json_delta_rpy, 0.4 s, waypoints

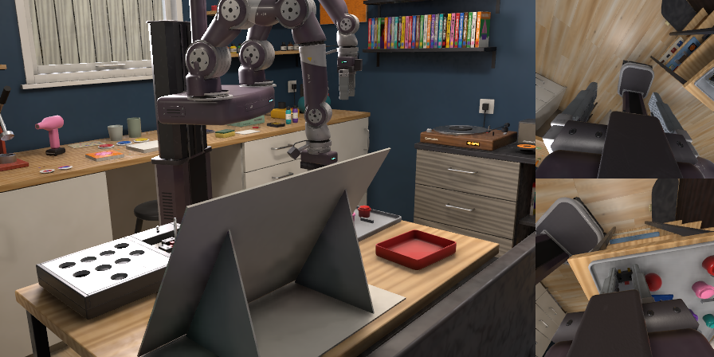R 384 -196 850, 1 0 -100, 92 -40 1, 27. L 380 191 1087, 0 0 -100, 0 -100 0, 94. Base. Camera 737 -1547 1263, -34 91 -25, 94 34 -3

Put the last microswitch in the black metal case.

{"right": {"position": {"x": -18.5, "y": -43.4, "z": 53.7}, "rotation": {"roll": 0.0, "pitch": 0.2, "yaw": -0.1}, "grip": 0.00}, "left": {"position": {"x": -0.7, "y": 0.5, "z": 0.1}, "rotation": {"roll": 0.0, "pitch": -0.1, "yaw": 0.0}}, "base": {"forward": -0.1, "left": 0.0, "turn_left": 0.0}}
